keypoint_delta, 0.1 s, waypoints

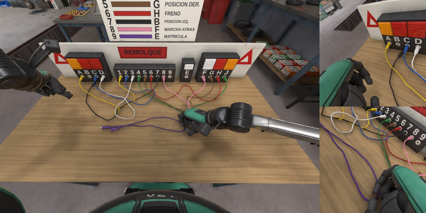R 103 439 220, -22 97 -12, -48 0 88, 2, tips 18 35 103, 18 60 105, 7 43 73, -10 40 64, -21 39 58. L -351 312 307, 16 97 19, 77 0 -64, 13, tips 17 -27 106, 18 -67 108, 6 -44 74, -10 -41 66, -22 -39 59. Base. Head 0 46. Camera 451, 0 79 61, 100 0 0

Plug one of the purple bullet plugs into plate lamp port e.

R405484503501500493495500514t499492503i499507503m500500501r500500501l500500501 L500500500503501498496500504t500501501i500500501m500500500r500500500l500500500 B500500500 E502498
